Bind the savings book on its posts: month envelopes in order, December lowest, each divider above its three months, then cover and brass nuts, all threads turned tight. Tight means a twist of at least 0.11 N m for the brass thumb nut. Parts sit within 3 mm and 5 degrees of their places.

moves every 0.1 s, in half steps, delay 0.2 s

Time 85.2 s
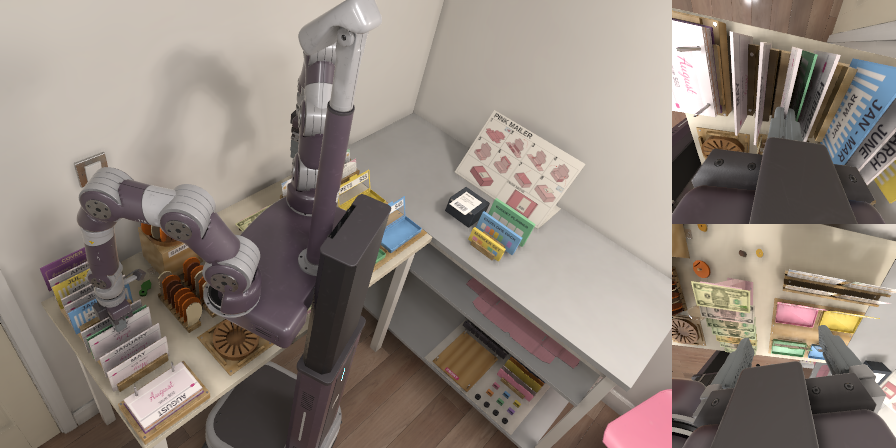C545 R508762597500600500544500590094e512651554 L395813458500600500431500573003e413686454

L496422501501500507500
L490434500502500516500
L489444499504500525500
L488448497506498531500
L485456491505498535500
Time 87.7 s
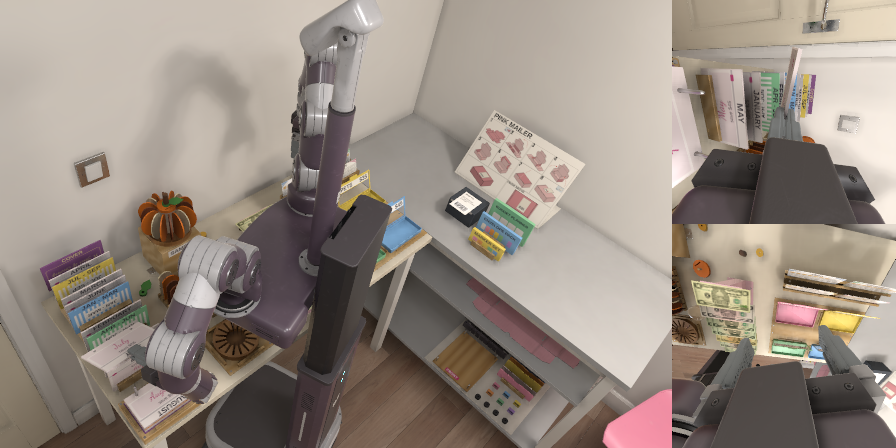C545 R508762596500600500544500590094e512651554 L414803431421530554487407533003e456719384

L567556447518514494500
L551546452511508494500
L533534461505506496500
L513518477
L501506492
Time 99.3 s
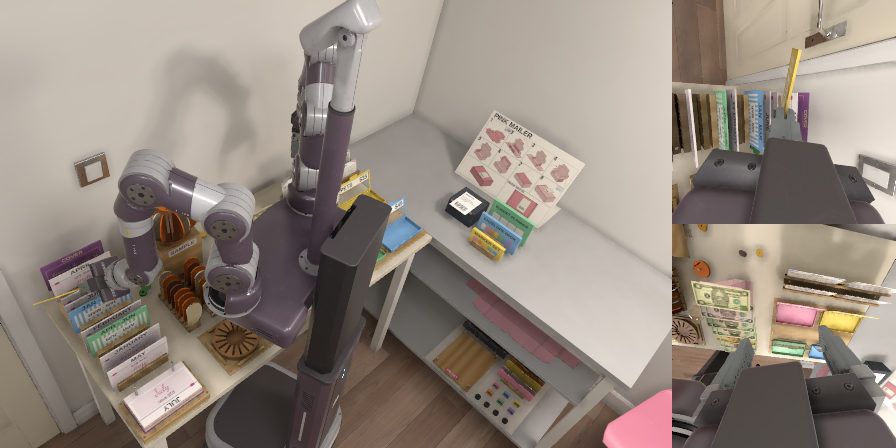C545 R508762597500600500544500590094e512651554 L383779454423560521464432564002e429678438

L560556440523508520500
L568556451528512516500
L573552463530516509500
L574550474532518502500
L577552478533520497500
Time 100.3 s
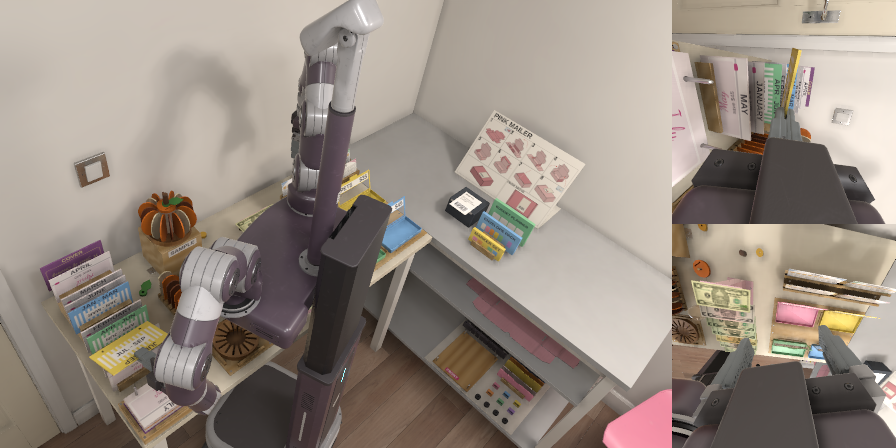C545 R508762596500600500544500590094e512651554 L420808430425525562489404524002e465728379

L550546447509508495500
L531532458
L513518474
L503506490499502498500
L499500498
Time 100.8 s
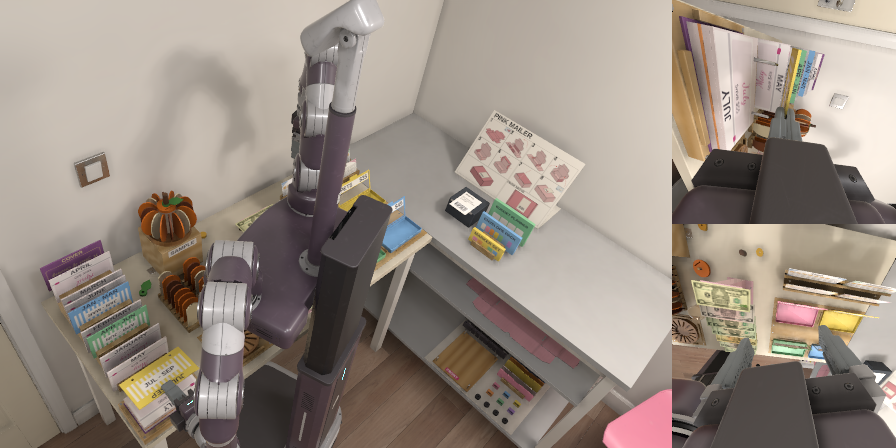C545 R509762596500600501544500590094e512651554 L435820417431520570487402515002e476740376

hold
hold
hold
L498498501
hold
hold
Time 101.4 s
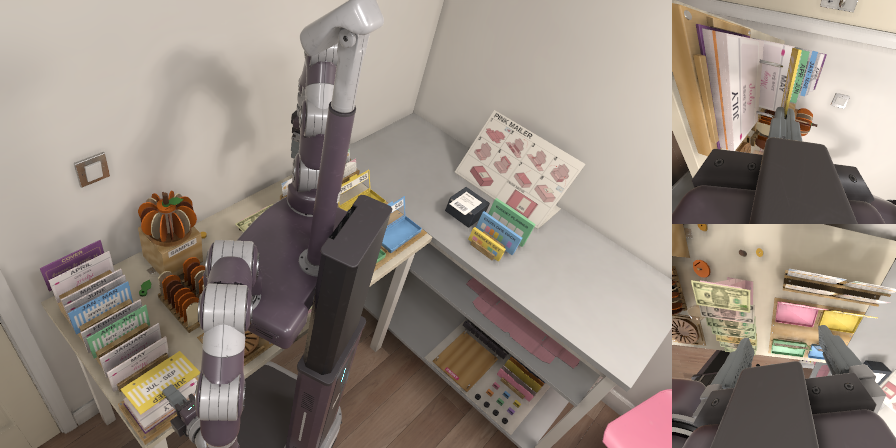C545 R509762596500600501544500590094e512651554 L435820416432520570487402515002e475740376

L498500501
L498504501
L498508501
L500510500
L500510500
L498510501
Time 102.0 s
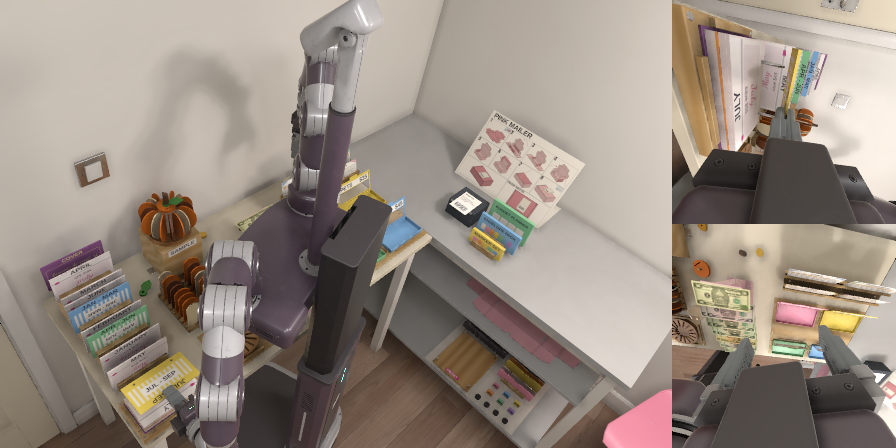C545 R509762596500600500544500590094e512651554 L435822416432520571487402515002e475742376

L498510501
L498510501
L500510503
L500510503
L500510500
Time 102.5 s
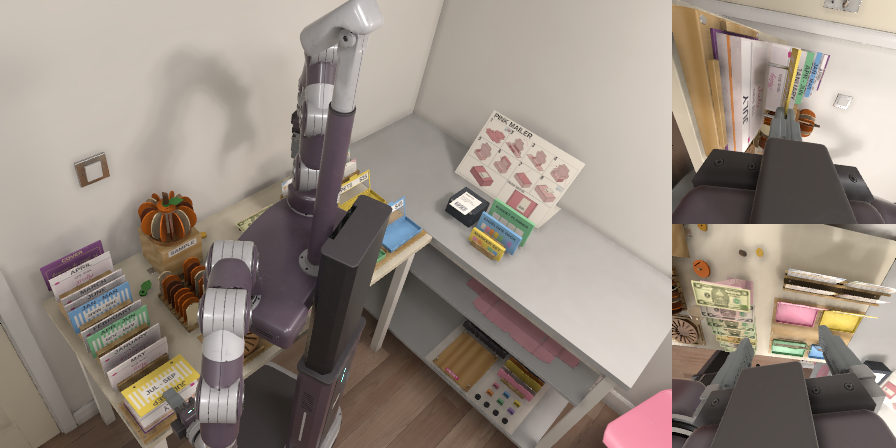C545 R509762596500600500544500590094e512651554 L435825416432520571487402515002e475745376

L500512500
L498512501
L498510501
L500510500
L500510500
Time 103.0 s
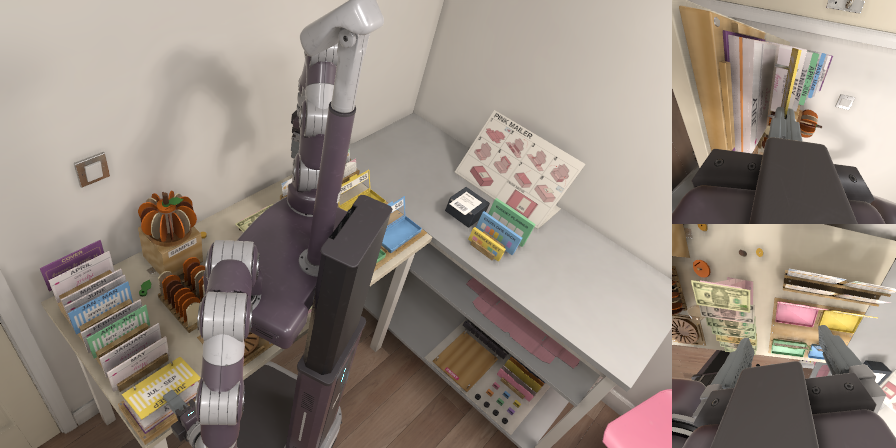C545 R509762596500600500544500590094e512651554 L435828416432520571487402515002e475748377

L500510503
L500510503
L500510500
L498510501
L498508501500500500510
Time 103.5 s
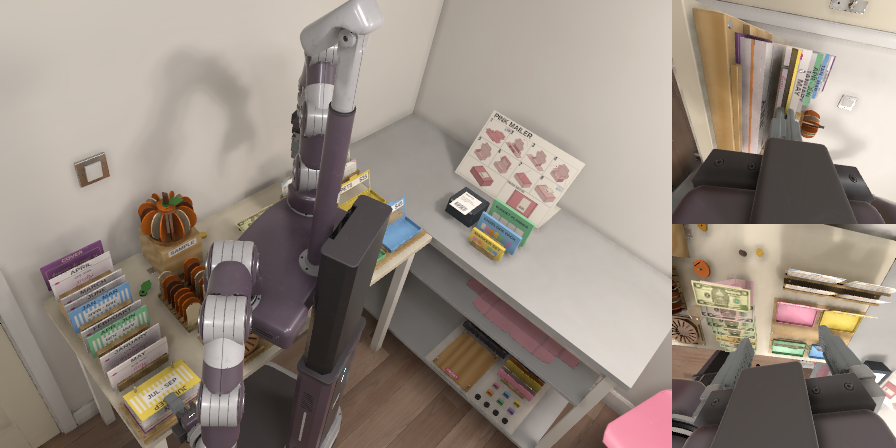C545 R509762596500600500544500590094e512651554 L435831416432520571487402515002e475751378

hold
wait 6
L500498503
hold
hold
L500500500
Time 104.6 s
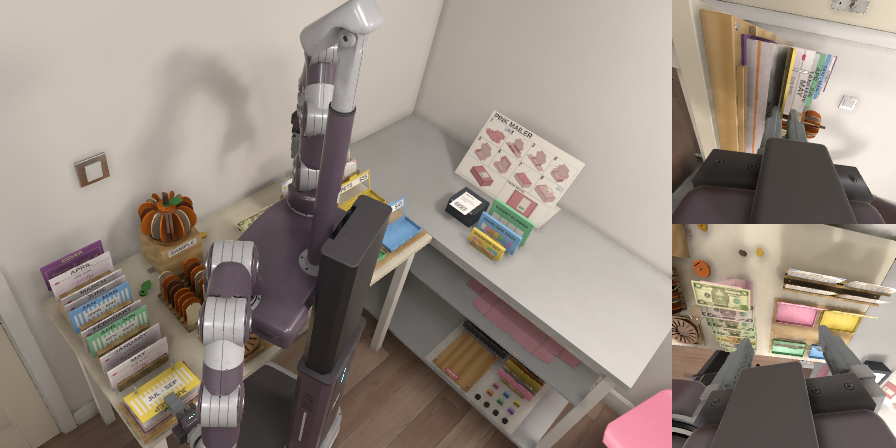C545 R509762596500600501544500590094e512651554 L435832416432520571487402515012e475752378

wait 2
L508496494
L516494485
L519494479
L519490482
L501476504499498498500
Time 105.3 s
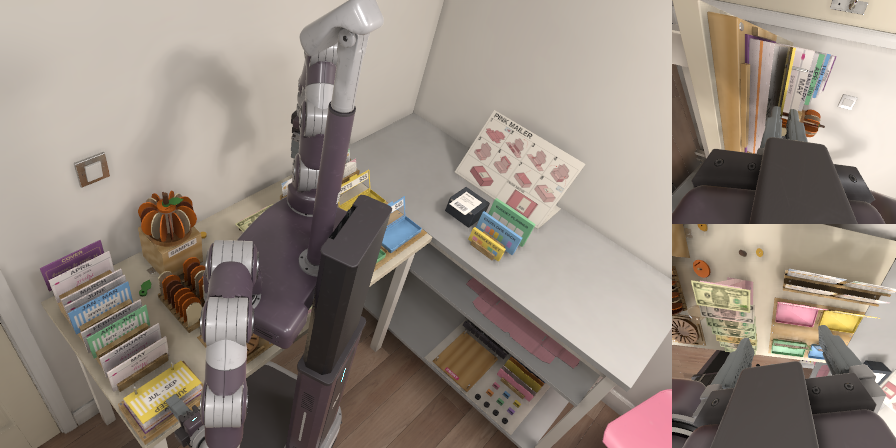C545 R509762596500600500544500590094e512651554 L438831413432520570487402515012e478751377

L477458529496498498500
Re500500500 L450436547489494499500e464422506
L431420555483490501500
L417414553477484506500
L410418544471480508500
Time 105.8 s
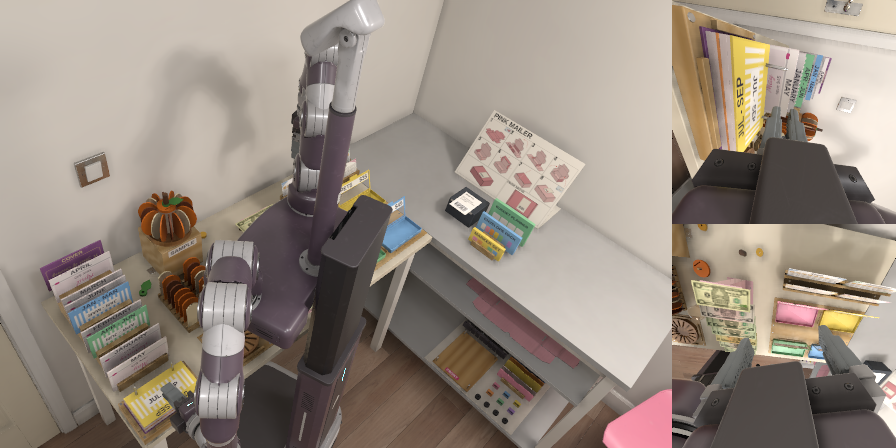C545 R509762596500600501544499590094e512651554 L429818421429526565485404522012e471734378

L411428532465478505500
L415438524463476501500
L421446519462476500500
L426454520461478495500
L432462531462482487500
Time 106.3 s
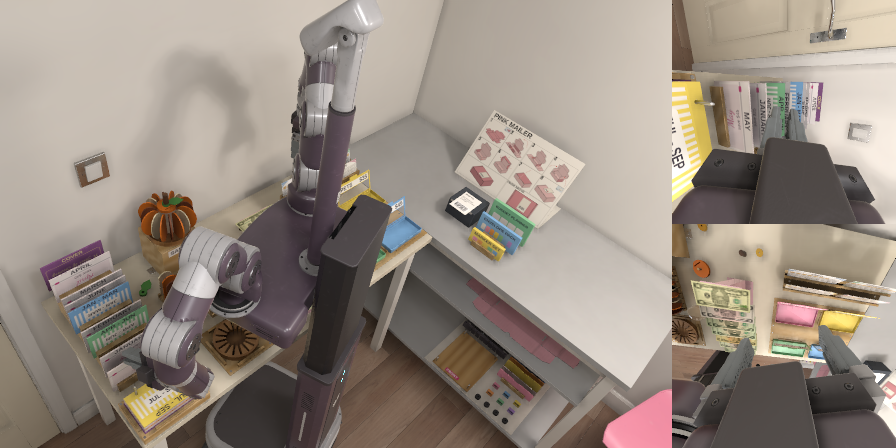C545 R508762596500600501544499590094e512651554 L405799429418542539480415549012e447708393

L439468546466486476500
L447478565472492468500
L455488582480496462500
L467500587488498459500
L477510587494500457500
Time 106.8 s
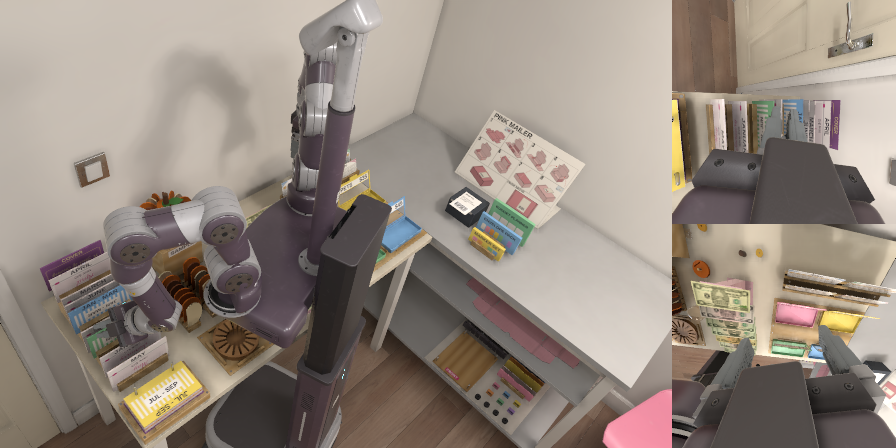C545 R508762597500600501544499590094e512651554 L389793444429569515456441568012e427684434

L482516580495500455500
L484522574494502454500
L485526568494502454500
L484526564494502454500
L475524555491502456500
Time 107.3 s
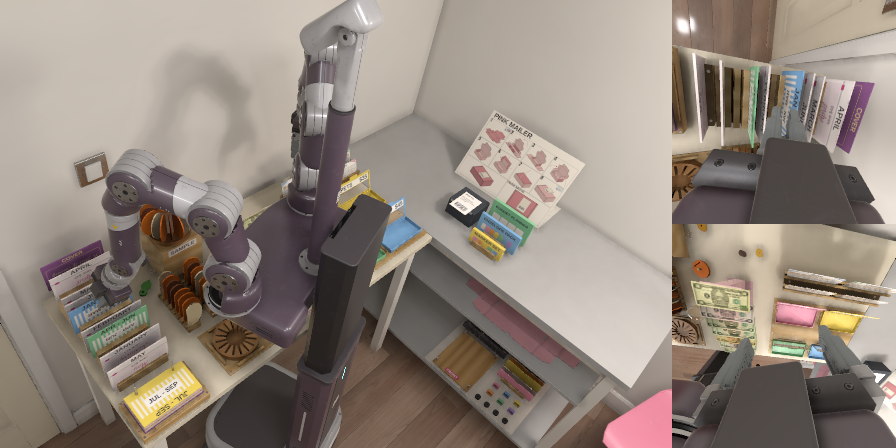C545 R508762597500600501544500590094e512651554 L384797465460591510438466570012e425677453

L467524549489502457500
L469518542490502465500
L471510528494500477500
L483502511497500490500
hold
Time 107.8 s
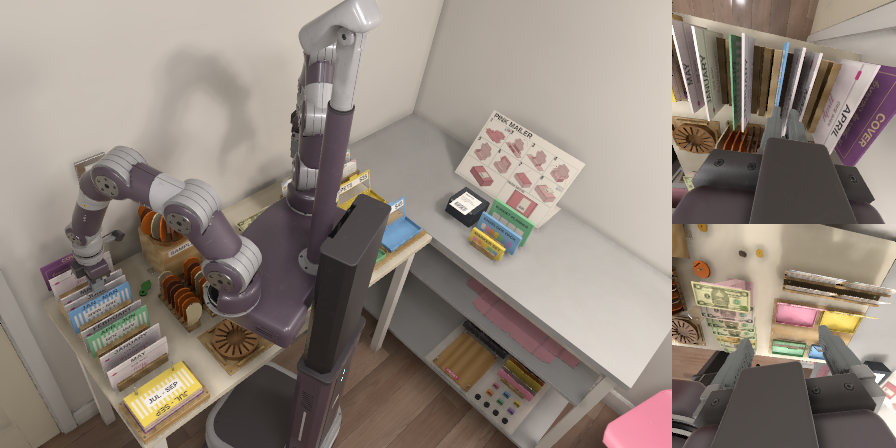C545 R508762597500600500544500590094e512651554 L376804479498600500431499572012e412688466

L502498496
hold
hold
hold
hold
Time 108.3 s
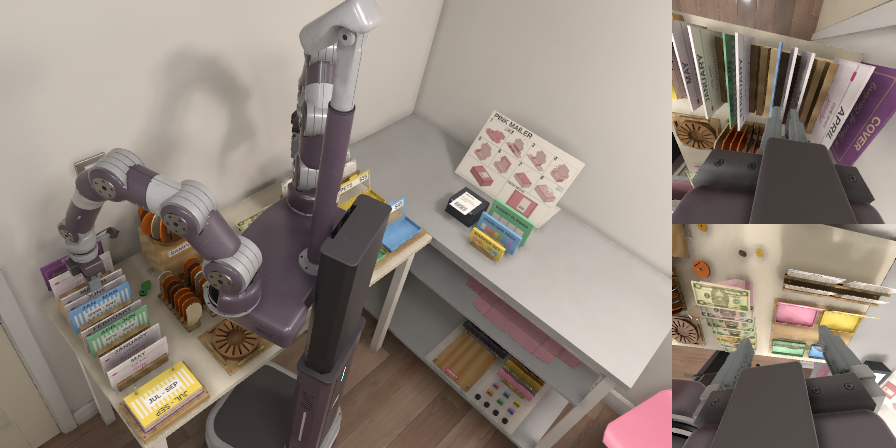C545 R508762597500600500544500590094e512651554 L375803480499600500431500572012e411688466

L502500496
hold
hold
hold
hold
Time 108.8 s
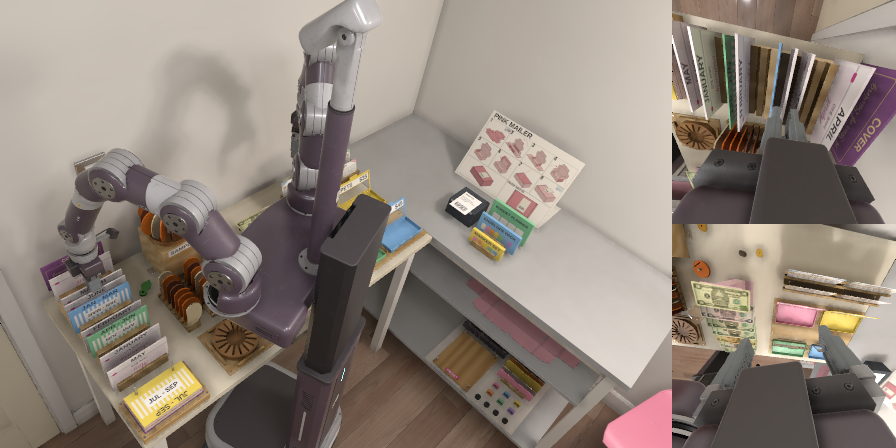C545 R508762597500600500544500590094e512651554 L375804479499600500431500572012e411689466

L502516499
L502532499
L500534497
L500528497
L502518499
L502510499500500500488
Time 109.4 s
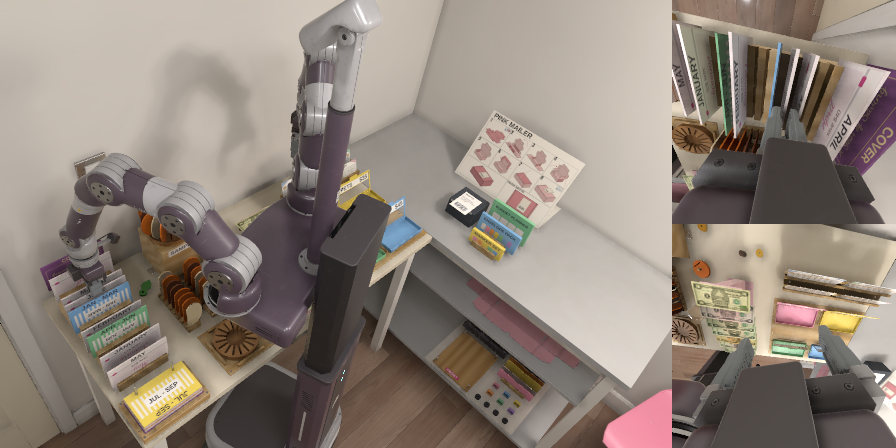C545 R508762597500600500544500590094e512651554 L375810479500600500431500572012e409694467

L502506499
L502502499
hold
hold
hold
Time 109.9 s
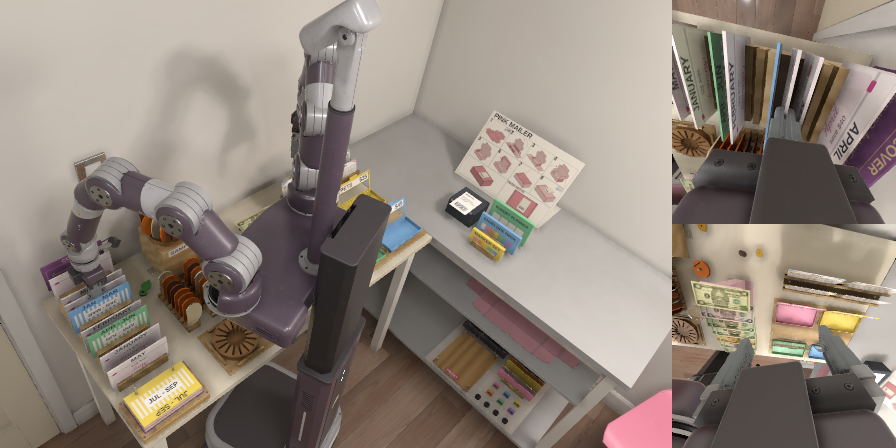C545 R508762597500600500544500590094e512651554 L375812479500600500431500572003e408695467

hold
L502486499
L500466497
L500444497
L503428498
L503418498
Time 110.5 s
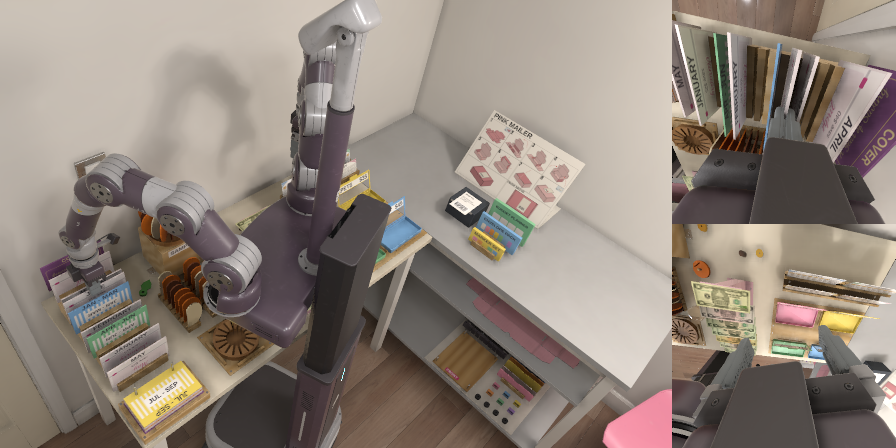C545 R508762597500600500544500590094e512651554 L374808479499600500431500572003e409693466

L502418499
L497430500502500503500
L496444498504500512500
L499456493508500519500
L508462488509500524500
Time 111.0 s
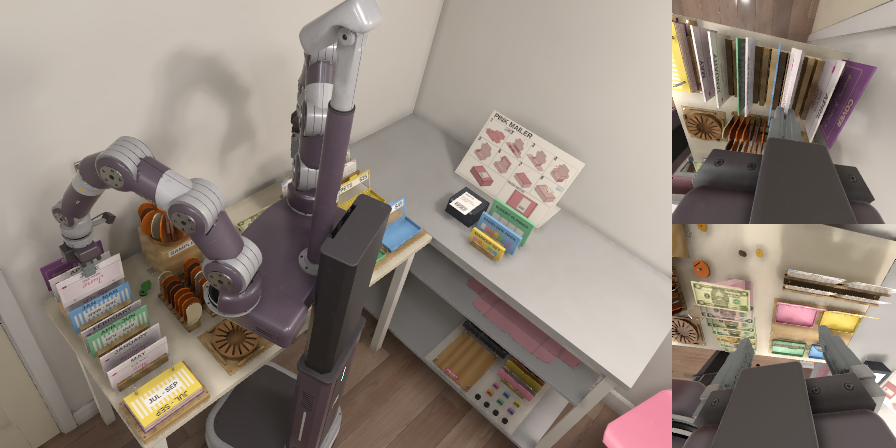C545 R508762597500600500544500590094e512651554 L374786479495600502431495572003e419676463

L512464483511500530500
L514466476510500533500
L514472469509500534500
L511480463507498535500
L511488459506498536500e531490475
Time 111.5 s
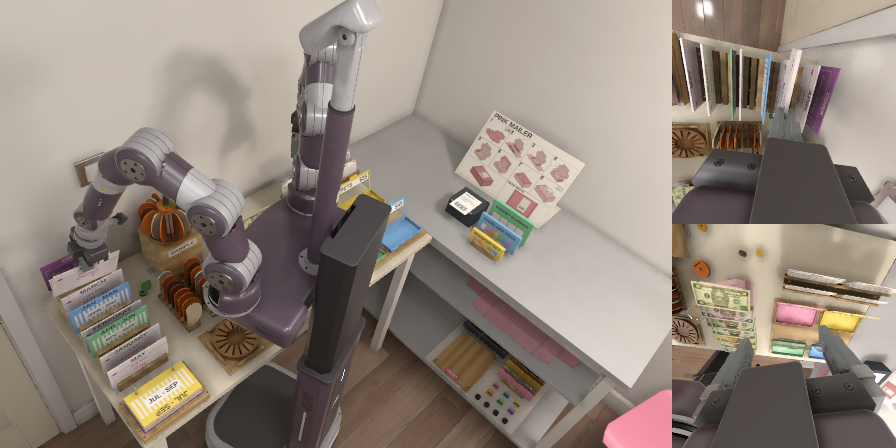C545 R508762597500600500544500590094e512651554 L377777474467594511436469571003e433666456

L511494453505500535500e517498476
L512502447505500535500e504508476
L512508442504498538500
L517516438506498536500
L523522433506498536500
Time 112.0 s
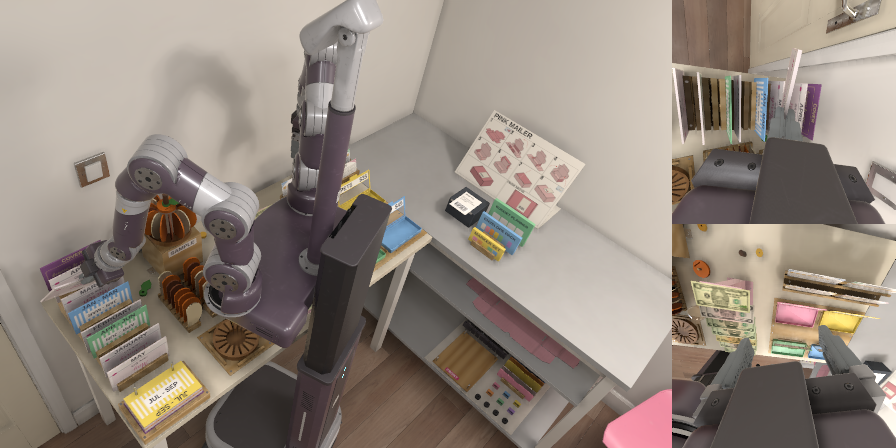C545 R508762597500600500544500590094e512651554 L380777461437576515451446568003e437667449

L531532430509500537500
L537540427512500534500
L545548431516504530500
L552550441523506525500
L559548456528510519500
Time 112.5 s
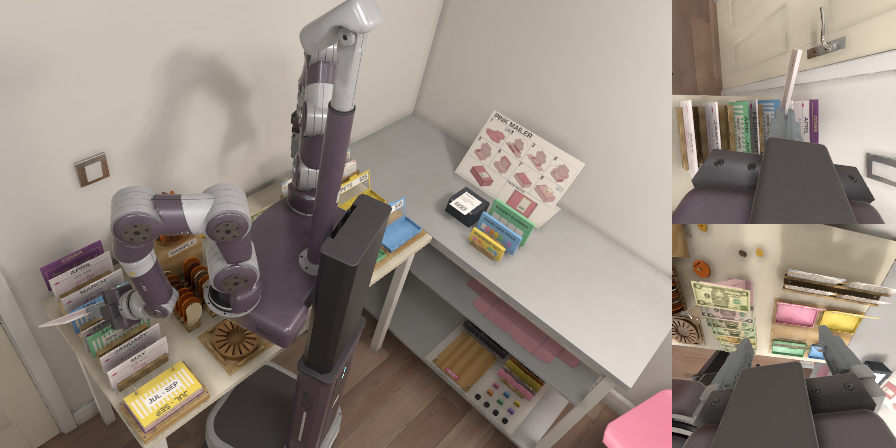C545 R508762597500600500544500590094e512651554 L389787443417551523472427562003e429689425

L564546468530514512500
L567544478531518506500
L568544482531520501500
L569546481529520495500
L572546479529522492500
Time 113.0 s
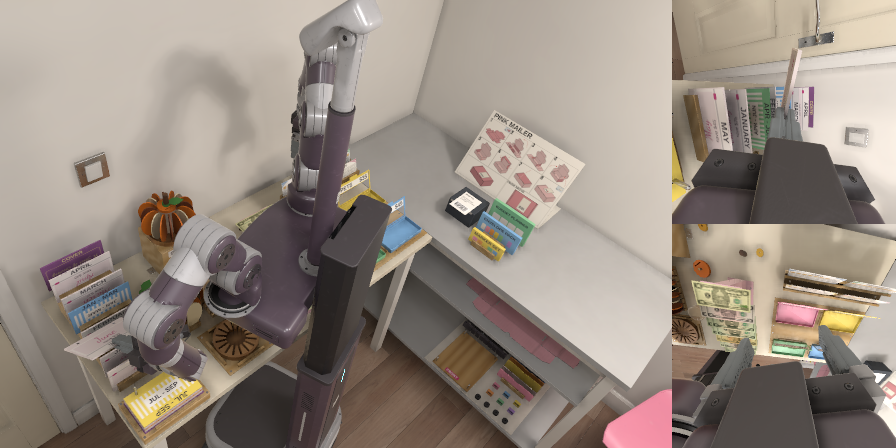C545 R508762596500600500544500590094e512651554 L406799434417532546488409540003e448715392

L574550472527522492500
L577554462523520490500
L573554450518516491500
L565550443514514492500
L549542449508508494500
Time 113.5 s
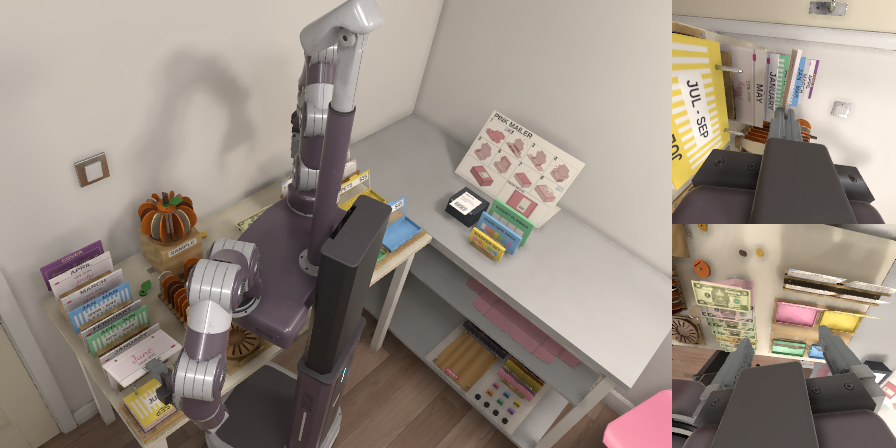C545 R509762596500600500544500590094e512651554 L427813425428522566488403519003e469732379

L532530460505504496500
L513516477
hold
L498500497
hold
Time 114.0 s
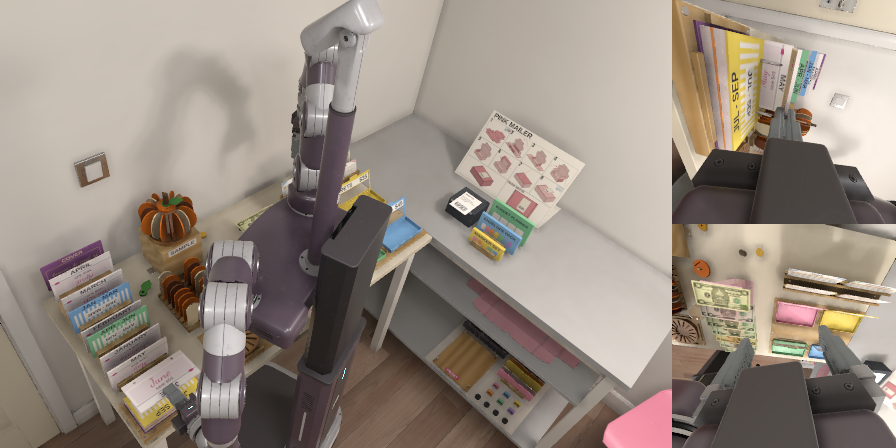C545 R509762596500600501544500590094e512651554 L435820417432520570486402515003e475740377

L499500498
L499504498
L499508498
L498510501
L498510501
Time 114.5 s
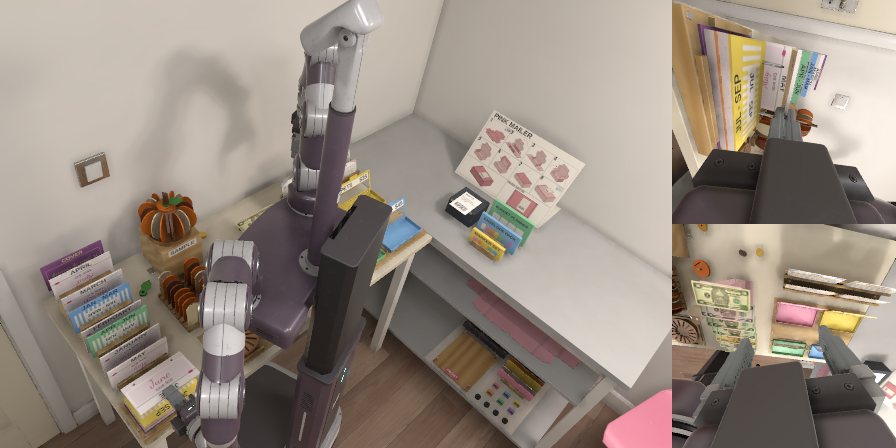C545 R509762596500600500544500590094e512651554 L435821416432521570486402515003e475741377

L500510500
L500510500
L498510501
L498512501
L500512500
